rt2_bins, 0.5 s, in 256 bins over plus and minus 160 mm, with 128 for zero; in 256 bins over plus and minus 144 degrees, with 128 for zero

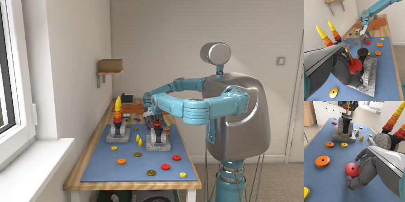R 467 -263 27, -37 20 -91, 48 88 0, 39, tips 15 10 116, 15 84 116, 6 44 74. L 440 45 145, -33 -28 -90, -66 75 1, 27, tips 16 -19 107, 16 -76 107, 6 -44 63. Base. Camera 514 1286 573, -3 -97 -23, -100 2 1

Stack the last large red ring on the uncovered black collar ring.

0 128 128 118 128 128 128 152 128 128 128 128 128 128 128 128 128 128 128 114 128 128 128 225 128 128 128 128 128 128 128 128 128 128 128 128
